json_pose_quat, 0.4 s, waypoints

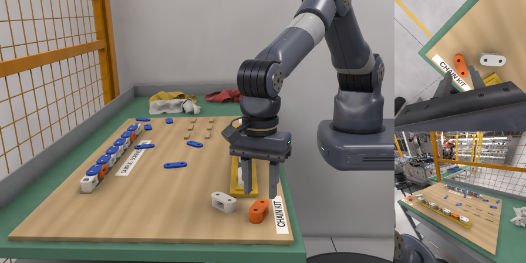R 376 511 73, 0 0 -100, 92 -39 0, 42. Base. Camera 398 1257 422, 13 -95 -29, -99 -12 -5
{"arm": {"position": [0.376, 0.511, 0.073], "rotation": [0.001, 0.833, 0.553, 0.001], "gripper": 0.042}, "base": [0.000, 0.000, 0.000]}

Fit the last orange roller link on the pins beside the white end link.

{"arm": {"position": [0.378, 0.512, 0.026], "rotation": [0.000, 0.834, 0.552, 0.002]}}
